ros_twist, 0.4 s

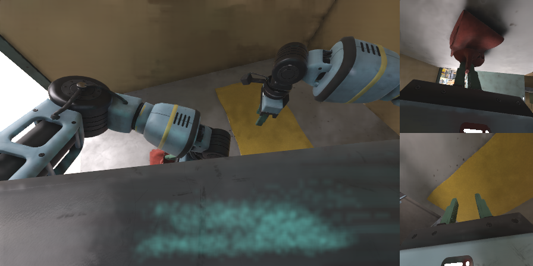R 420 -251 944, 0 -1 -100, 94 -34 1, 40. L 342 76 870, 21 71 -67, -96 29 0, 8. Base. Camera 130 -7 1381, 49 -6 -87, -11 -99 0

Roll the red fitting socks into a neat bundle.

right_twist: {linear: {x: 0.000, y: 0.000, z: 0.000}, angular: {x: 0.00, y: 0.00, z: 0.00}}
right_gripper: {position: 0.040}
left_twist: {linear: {x: -0.004, y: -0.024, z: -0.034}, angular: {x: 0.24, y: -0.06, z: -0.08}}
left_gripper: {position: 0.044}
cmd_vel: {linear: {x: 0.000, y: 0.000}, angular: {z: 0.000}}
